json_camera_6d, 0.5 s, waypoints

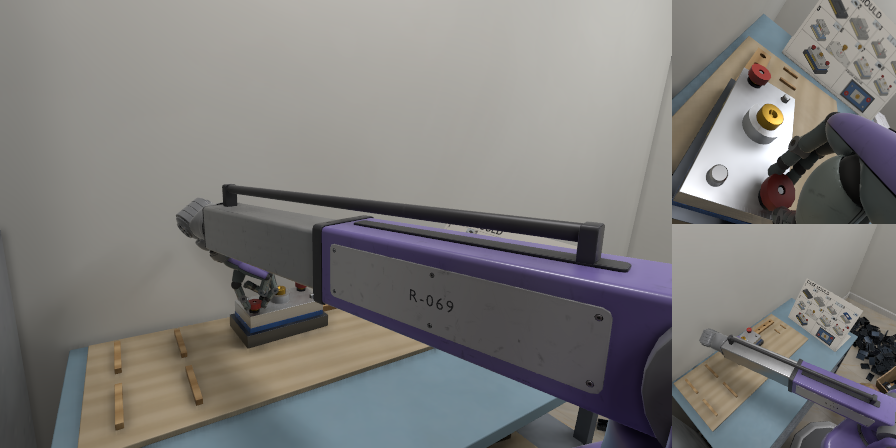R -184 176 843, -4 97 23, 94 -4 33, 19, tips 4 30 120, 25 63 122, 7 66 122, -8 29 64, -17 31 57. Base. Camera 473, 4 -97 -23
{"arm": {"position": [-0.184, 0.176, 0.843], "rotation": [-0.328, -0.232, 0.916, 0.944, -0.038, 0.329], "gripper": 0.019, "thumb": [0.004, 0.030, 0.120], "index": [0.025, 0.063, 0.122], "middle": [0.007, 0.066, 0.122], "ring": [-0.008, 0.029, 0.064], "little": [-0.017, 0.031, 0.057]}, "base": [0.000, 0.000, 0.000]}

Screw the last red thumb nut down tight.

{"arm": {"position": [-0.183, 0.176, 0.843], "rotation": [-0.472, -0.224, 0.853, 0.881, -0.071, 0.468], "gripper": 0.006, "thumb": [0.020, 0.047, 0.115], "index": [0.023, 0.056, 0.121], "middle": [0.006, 0.057, 0.119], "ring": [-0.008, 0.029, 0.063], "little": [-0.017, 0.031, 0.058]}, "base": [0.000, 0.000, 0.000]}
